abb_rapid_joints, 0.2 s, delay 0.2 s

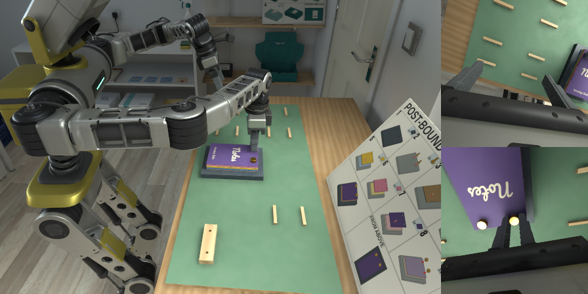R joints 92 8 -93 63 -87 88 -120, 527 -19 62, 0 0 -100, 9 100 0, 17. L joints 87 55 -70 119 -101 97 60, 443 214 157, 34 0 -94, -2 -100 0, 110. Torso joints 408. Base. Camera 394 -793 615, 3 81 -58, 100 -5 -2
T_ROB_R: MoveAbsJ [91.7,7.9,-93.1,63.3,-87.3,88.4,-119.8], vmax, fine, tool0;
T_ROB_R: g_MoveTo 16.8;
T_ROB_L: MoveAbsJ [87.0,55.0,-69.7,119.0,-100.8,97.1,59.9], vmax, fine, tool0;
T_ROB_L: g_MoveTo 110.0;
Set_torso [408.3];
Set_base [0.0,0.0,0.0];

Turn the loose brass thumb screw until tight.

T_ROB_R: MoveAbsJ [91.8,7.7,-93.7,63.0,-86.7,88.0,-64.6], vmax, fine, tool0;
T_ROB_R: g_MoveTo 11.2;
T_ROB_L: MoveAbsJ [86.8,55.1,-69.8,119.1,-101.0,96.8,59.9], vmax, fine, tool0;
Set_torso [409.7];
Set_base [-0.1,0.0,0.0];
